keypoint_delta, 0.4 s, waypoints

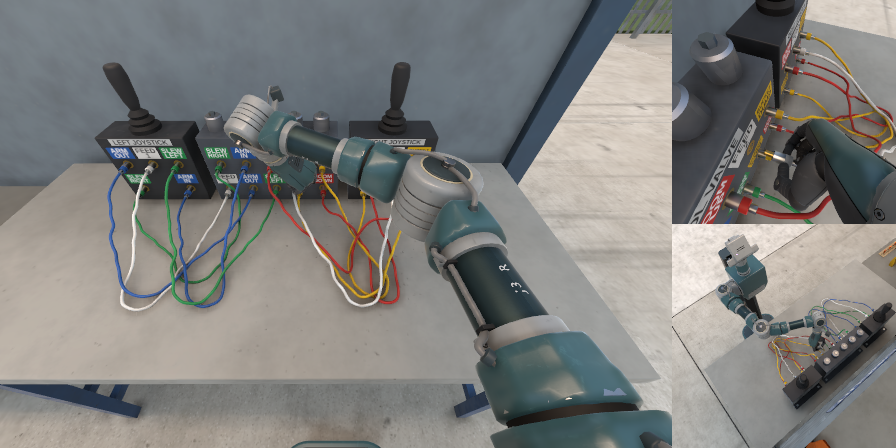R -107 410 528, -32 84 45, 93 37 -3, 1, tips 17 36 105, 19 59 107, 6 45 63, -10 42 57, -22 42 51. Base. Head 0 47. Camera 522, 0 73 68, 100 0 0

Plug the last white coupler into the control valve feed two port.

R498500520506505496498502495t504525482i506474480m500500500r500500500l500500500 B500500500
